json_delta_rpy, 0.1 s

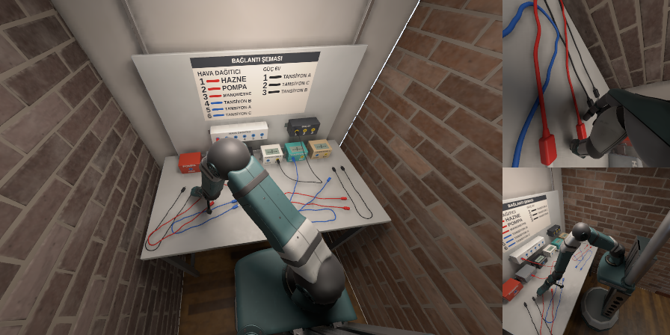R 516 363 15, 39 -15 -91, 37 93 0, 26, tips 15 18 124, 15 74 126, 6 43 74. Base. Head -7 50. Camera 16 164 811, 64 -8 -77, -12 -99 0

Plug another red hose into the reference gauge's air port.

{"arm": {"grip": 0.21, "thumb": {"thumb_x": 0.0, "thumb_y": 1.9, "thumb_z": 0.0}, "index": {"index_x": 0.0, "index_y": -2.2, "index_z": 0.0}}}
